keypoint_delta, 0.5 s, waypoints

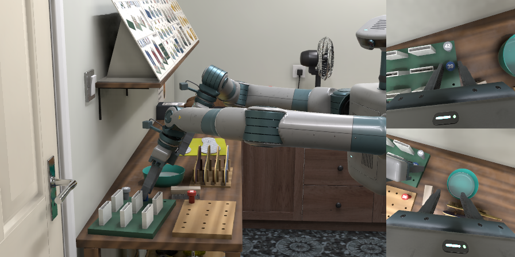R -39 498 1893, -42 91 -1, -2 0 100, 64. L -150 592 1722, -41 91 8, 21 1 98, 46. Base. Camera 1446, 0 22 98, 100 1 0

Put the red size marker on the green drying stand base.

R500500500500500500499500500 L501482501499501499499501499 B500500500
